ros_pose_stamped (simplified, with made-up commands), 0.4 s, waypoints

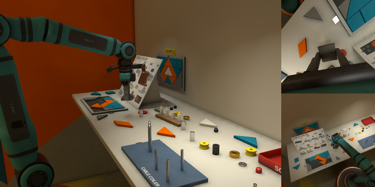R 515 -76 102, 0 -1 -100, 72 70 -1, 50. Camera -245 -1051 389, 64 74 -22, 75 -66 -3
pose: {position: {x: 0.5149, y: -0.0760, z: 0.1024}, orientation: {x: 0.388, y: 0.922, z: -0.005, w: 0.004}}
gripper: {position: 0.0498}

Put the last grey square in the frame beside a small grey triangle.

pose: {position: {x: 0.4634, y: 0.0700, z: 0.0892}, orientation: {x: 0.205, y: 0.979, z: 0.000, w: -0.001}}
gripper: {position: 0.0459}
